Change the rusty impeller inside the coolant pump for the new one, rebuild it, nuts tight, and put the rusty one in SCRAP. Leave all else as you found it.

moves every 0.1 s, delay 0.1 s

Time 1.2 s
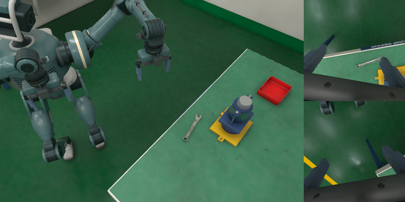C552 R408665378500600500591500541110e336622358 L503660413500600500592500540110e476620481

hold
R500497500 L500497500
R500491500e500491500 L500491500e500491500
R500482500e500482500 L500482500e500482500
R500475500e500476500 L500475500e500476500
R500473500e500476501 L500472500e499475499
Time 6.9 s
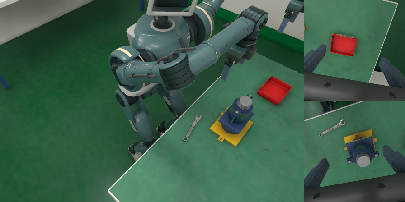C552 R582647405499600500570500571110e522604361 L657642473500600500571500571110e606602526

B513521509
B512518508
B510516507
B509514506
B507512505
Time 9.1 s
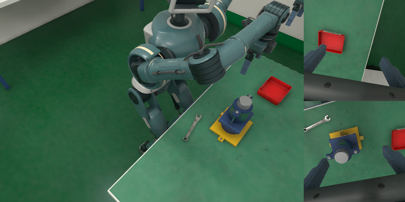C552 R598646411500600500567500574110e540604365 L669645488498600495575505566110e616606540

L496513516495511502500e496517517
L495516515494513502500e496520518
L494518513493515502500e497523518
L493520510493517502500e499525517
L492522506492519502500e501527515
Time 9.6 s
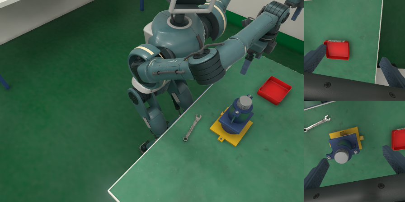C552 R598647412500600500567500574110e540604365 L667654495492599485588514545110e614617549

L492524501492522501500e503529513
L491525496491524501500e505531510
L490525490490527500500e507532507
L489524484489529499500e509533504
L488522478489531498500e512532500
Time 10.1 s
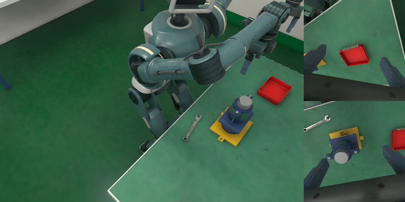C552 R598647412500600500567500574110e540604365 L662666492482595474598519499110e617633554

L487520473489533497500e516532495
L486517470490534495500e518528491
L485513467490536494500e520523487
L484509465490537493500e520519484
L483506464491537492500e521517481
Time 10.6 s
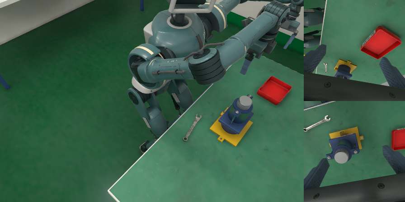C552 R598647412500600500567500574110e540604365 L654674476472592471579505439110e626646549

Re500500500 L482503465492537491500e521512479
L482500466492537490500e521506478
Re500499500 L482497467493538489500e520500476
Re500499501 L481497469495537488500e519496476
L483495474496535488500e515492476
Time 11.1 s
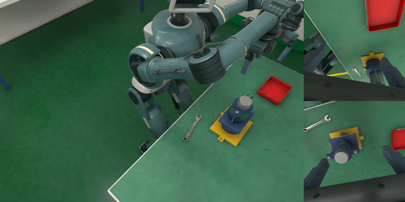C552 R598647411499600500567500574110e540604365 L645675459472594479523486404110e637649537

L484494478497533488500e513489477
L486493481498532489500e512487478
L487493484500529489500e510484479
L488493487501527489500e508483481
L490494490501524490500e505482484
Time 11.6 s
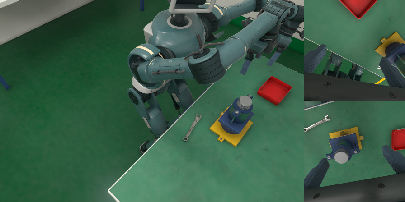C552 R598647411499600500567500574110e540604365 L638671450483598491465485407110e642642526

L492495492502522491500e504484487
L494495494502519492500e502483488
L495495495502516493500e501484490
L496496496502513494500e501488491
L497497498502511495500e500490493
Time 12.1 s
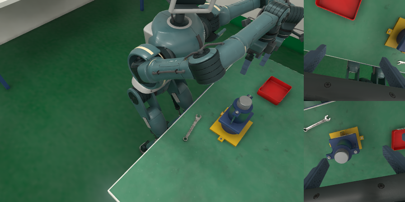C552 R598646412500600500567500574110e540604365 L634669446495600498436495424110e644634520

L498497499502508496500
L499498499501505497500
hold
L500500500500501499500
hold
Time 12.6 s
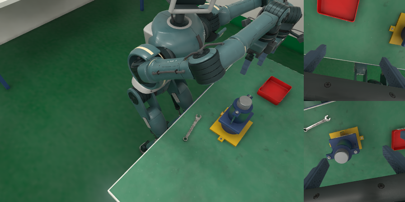C552 R598647411500600500567500574110e540604365 L634668446500600500429500429110e644632518

hold
R493503491500512500460
R485507483500526500460
R480509476500537500460
R478510474500542500460
